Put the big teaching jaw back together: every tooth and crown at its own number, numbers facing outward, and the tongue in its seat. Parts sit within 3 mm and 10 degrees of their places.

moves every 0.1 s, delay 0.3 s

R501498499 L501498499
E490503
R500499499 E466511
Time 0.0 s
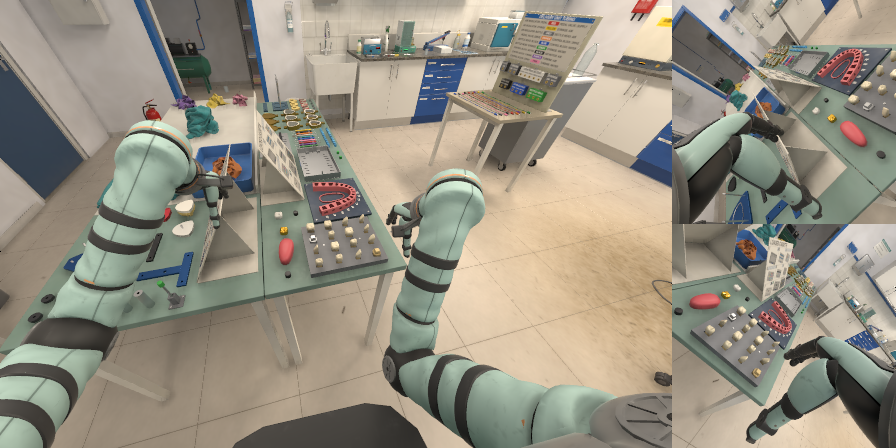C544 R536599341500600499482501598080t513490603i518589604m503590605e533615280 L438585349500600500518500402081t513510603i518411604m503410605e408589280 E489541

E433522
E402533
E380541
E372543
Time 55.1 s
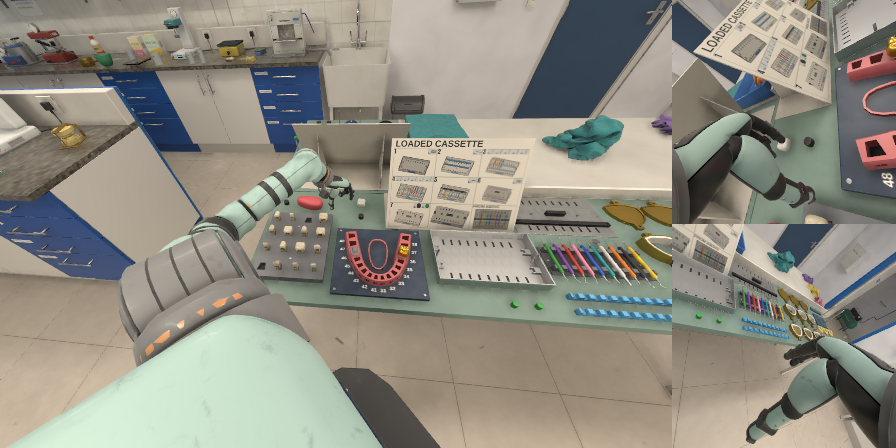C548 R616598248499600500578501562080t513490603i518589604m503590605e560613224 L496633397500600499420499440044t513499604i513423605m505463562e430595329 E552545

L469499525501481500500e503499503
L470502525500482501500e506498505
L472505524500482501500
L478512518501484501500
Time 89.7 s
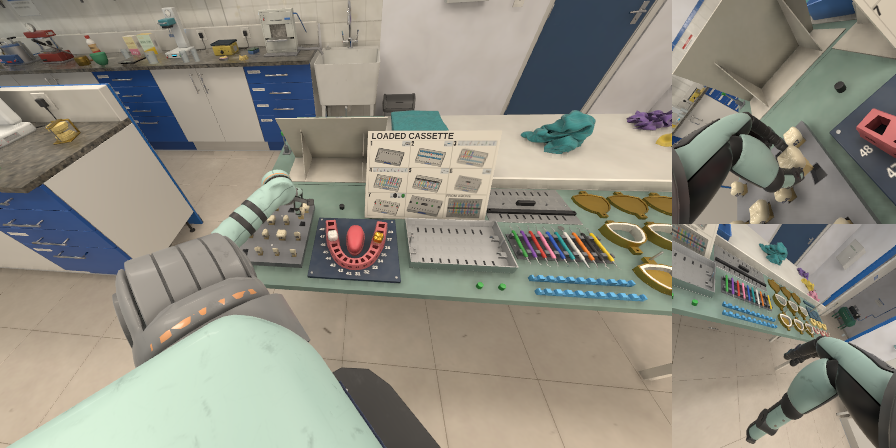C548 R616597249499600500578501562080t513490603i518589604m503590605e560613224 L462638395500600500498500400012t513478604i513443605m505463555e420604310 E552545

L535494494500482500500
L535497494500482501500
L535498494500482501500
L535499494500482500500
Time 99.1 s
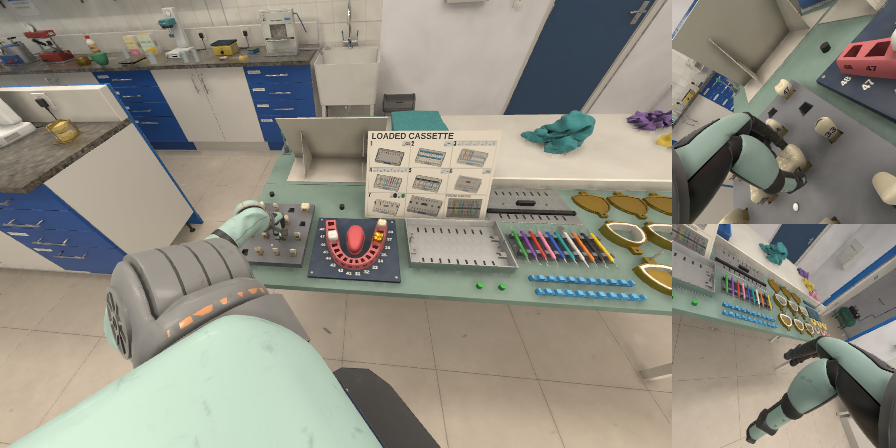C548 R616598249499600500578501562080t513490603i518589604m503590605e560613224 L446651379500600500490500401019t513483605i513439606m505464563e408602291 E552545

L500498499t501493499i501508498m500500499
Lt501488497i502512496m500500497
Lt501485496i502513496
L500495499i501514496m500500497
L501490499m500500497
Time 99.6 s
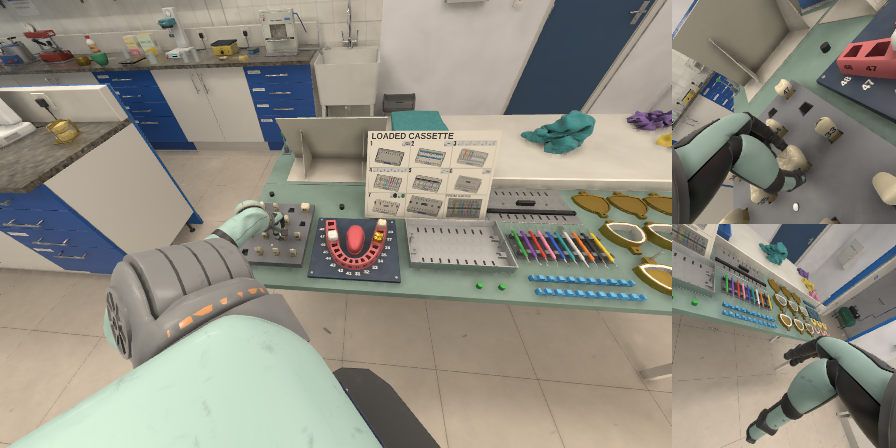C548 R616598249499600500578501562080t513490603i518589604m503590605e560613224 L446651379500600500490500401016t513481604i513443605m505464562e408602291 E552545

L501484499t501486497
L500478499m500500497
L501474499499497500500
L503471499500491500500
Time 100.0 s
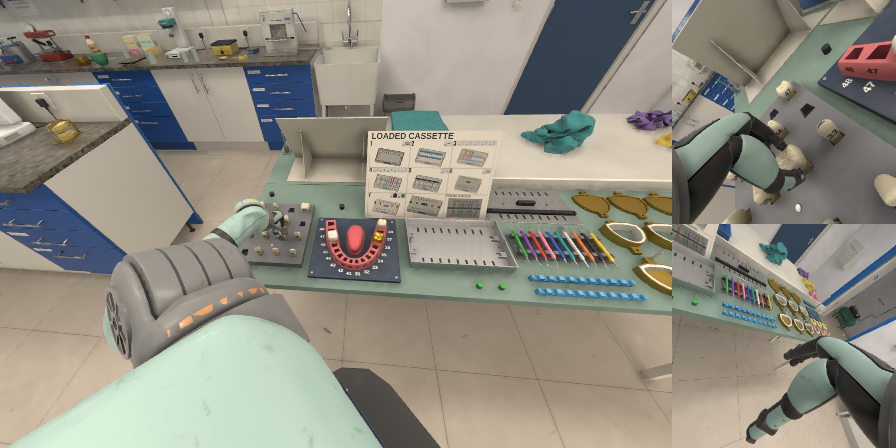C548 R616597249499600500578501562080t513490603i518589604m503590605e560613224 L446650379500600500490500401014t513480604i512443605m506464559e407602291 E552545

L511471498500487500500m500500498
L522472498500485500500
L531479499500483500500
L537488499500482500500m500499498
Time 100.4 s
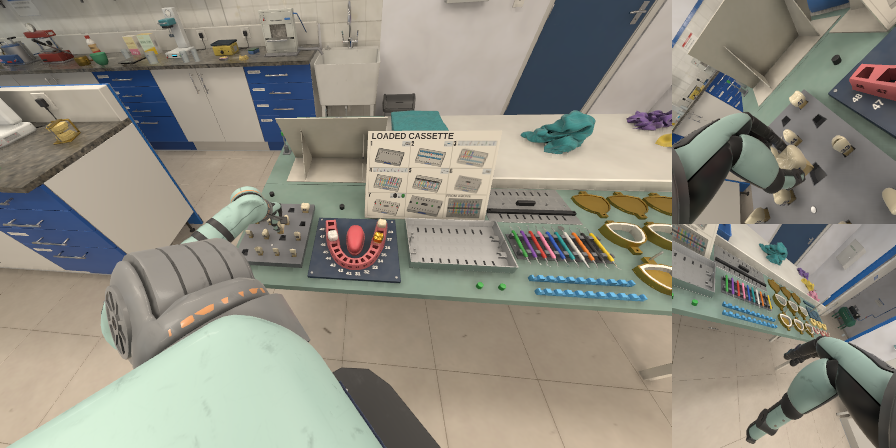C548 R616597249499600500578501562080t513490603i518589604m503590605e560613224 L447639380500600500496500400014t513480604i512443605m506464556e406599293 E552545

L540495499499482500500
L541497499500483501500
L541498498500483501500
L541498497500483500500
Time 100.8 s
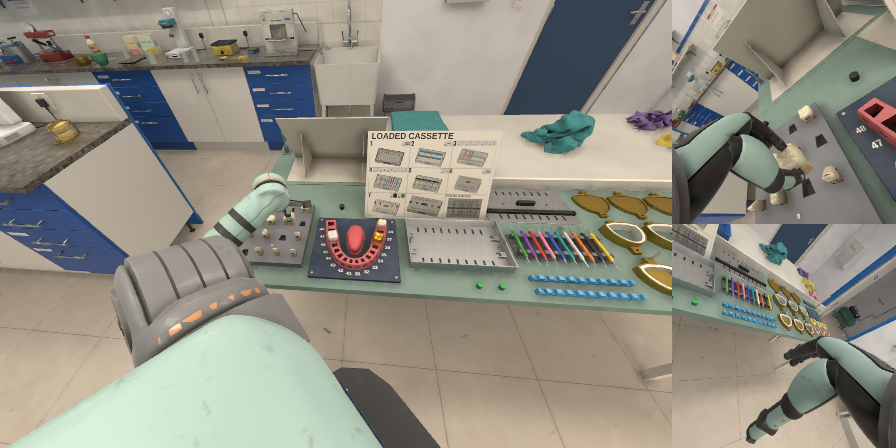C548 R616597249499600500578501562080t513490603i518589604m503590605e560613224 L459631379501600500522500402014t513480604i512443605m506463554e415605302 E552545

L540498498500483500500
L540498498500483500500
L540498498500483500500
L540499498500483501500
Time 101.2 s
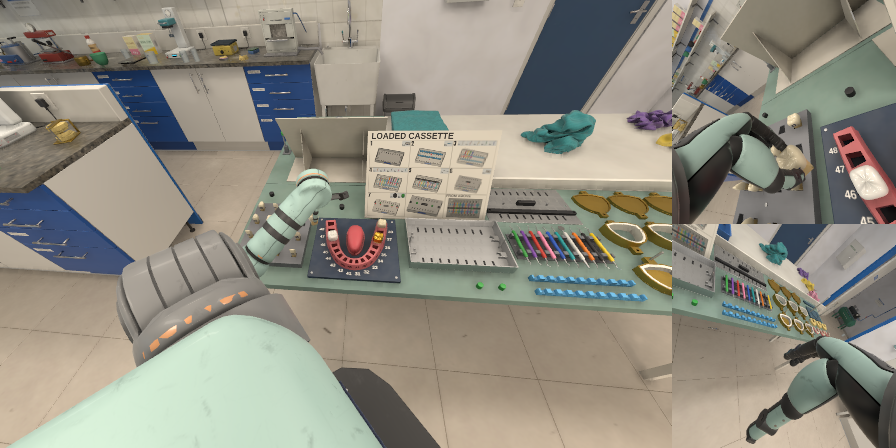C548 R616598249499600500578501562080t513490603i518589604m503590605e560613224 L477631379500600500547500412014t513480604i512443605m506463553e439616310 E552545

L541499498500483501500
L540498497500483500500
L540498497501483500500
L540498498501483500500
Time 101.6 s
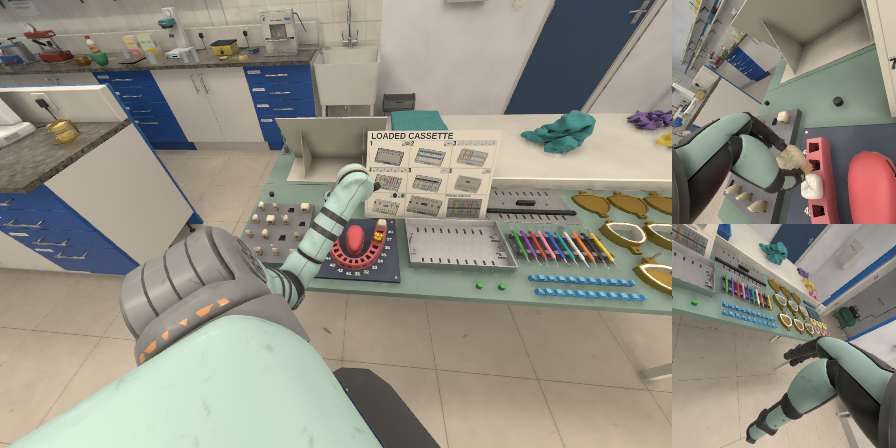C548 R615598249499600500578501562080t513490603i518589604m503590605e560613224 L493631379501600500566499425014t513480604i512443605m506463553e468620310 E552545

L539500498500483500500e552478497
L539502498500483500500e550474497
L534504498501486500500e539476499
L521508498501489500500t500486496e524483500
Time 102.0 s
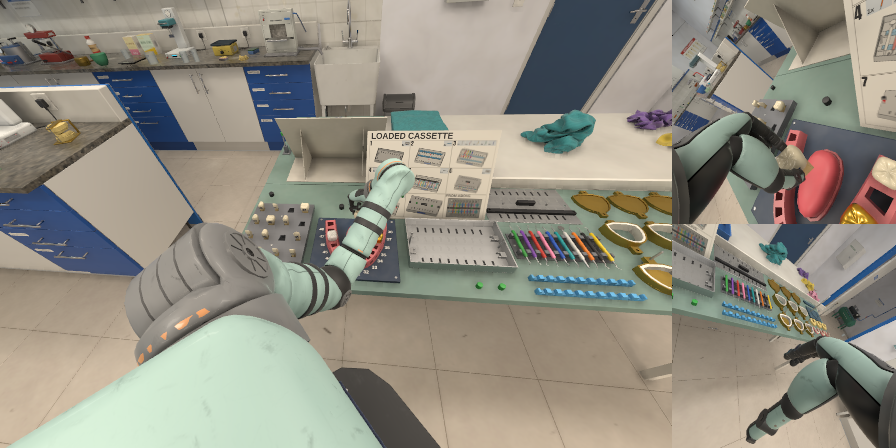C548 R615598249499600500578501562080t513490603i518589604m503590605e559613224 L513631378500600500585500448014t513480604i512443605m506463553e492615310 E552545

L510507498501494500500e512491500
hold
L499499499500500499500
L499499499
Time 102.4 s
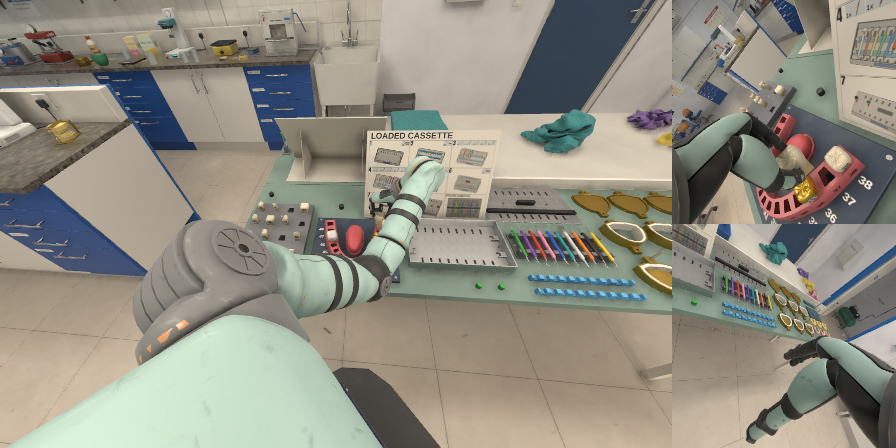C548 R615598248499600500578501562080t513490603i518589604m503590605e559613224 L527633378500600500595500468014t513480604i512443605m506463553e509605309 E552545

hold
L499503499
L498512499500499500500
L499518500
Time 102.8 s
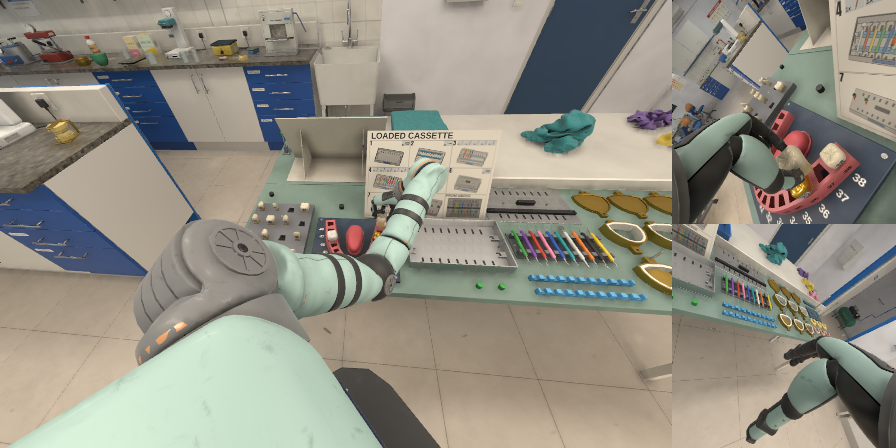C548 R615597248499600500578501562080t513490603i518589604m503590605e559613224 L528634378500600500595500470014t512480604i512443605m506463553e511604309 E552545

L499519500
L499518499
L499515499
L499511499
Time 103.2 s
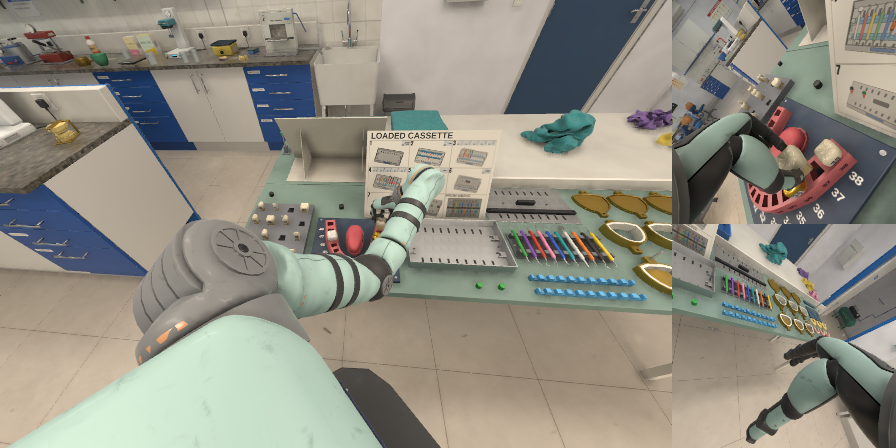C548 R615598248499600500578501562080t513490603i518589604m503590605e559613224 L528639378500600500596500471014t512480604i512443605m506463553e509605309 E552545

L500508499
L500505499
L499503499
L499501499
